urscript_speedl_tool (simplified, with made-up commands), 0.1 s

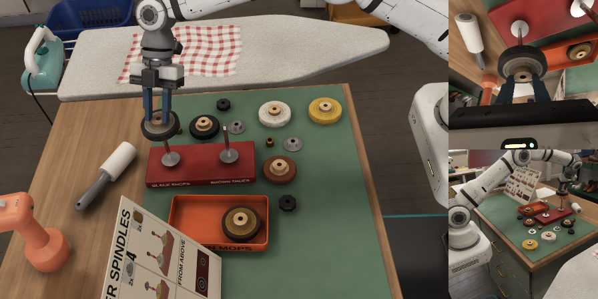R -226 689 697, -15 87 -47, 96 1 -29, 31. Base. Camera 903, -8 76 65, 99 10 0

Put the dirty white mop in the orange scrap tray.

speedl(in_tool([-0.139, 0.114, 0.063, 0.00, 0.00, 0.00]), a=5)
rq_move(255)
set_base([0.000, 0.000, 0.00])
